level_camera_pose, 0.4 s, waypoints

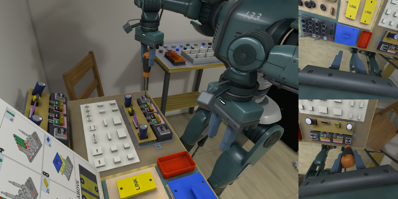R 13 315 732, 0 100 1, -65 0 76, 32. L 178 319 328, 0 100 0, -35 0 94, 34. Base. Camera 534, 4 56 83, 100 -6 0
R503579433500600501435500576032 L545580332500600500465500594034 B500500500

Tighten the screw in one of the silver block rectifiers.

R503579433501600500518500598020
